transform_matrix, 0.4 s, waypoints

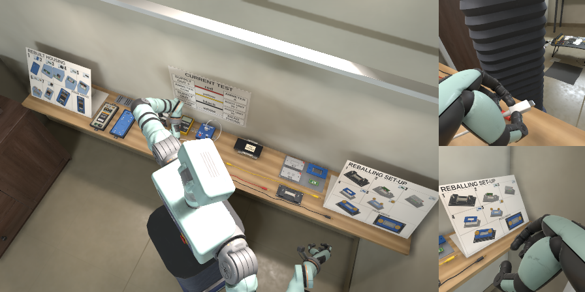R 346 -326 264, 39 57 -72, 85 -52 5, 10, tips 15 23 90, 15 56 92, 5 37 62. L 99 502 76, -58 -1 -81, -2 100 1, 3, tips 15 -28 90, 16 -49 92, 6 -38 53. Base. Camera -143 -327 1592, 27 39 -88, 84 -54 1
right matrix: 0.344 0.855 0.388 0.346 0.640 -0.516 0.570 -0.326 0.687 0.052 -0.724 0.264; gripper: 0.010; thumb: 0.015 0.023 0.090; index: 0.015 0.056 0.092; middle: 0.005 0.037 0.062
left matrix: -0.811 -0.024 -0.584 0.099 -0.025 1.000 -0.005 0.502 0.584 0.010 -0.812 0.076; gripper: 0.003; thumb: 0.015 -0.028 0.090; index: 0.016 -0.049 0.092; middle: 0.006 -0.038 0.053
base: 0.000 0.000 0.000

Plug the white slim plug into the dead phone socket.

right matrix: 0.340 0.856 0.390 0.346 0.643 -0.514 0.568 -0.327 0.687 0.057 -0.725 0.264; gripper: 0.011; thumb: 0.015 0.022 0.091
left matrix: -0.773 -0.325 -0.544 0.105 -0.265 0.946 -0.189 0.483 0.576 -0.002 -0.817 0.086; gripper: 0.000; thumb: 0.016 -0.036 0.086; index: 0.017 -0.041 0.087
base: 0.000 0.001 0.000
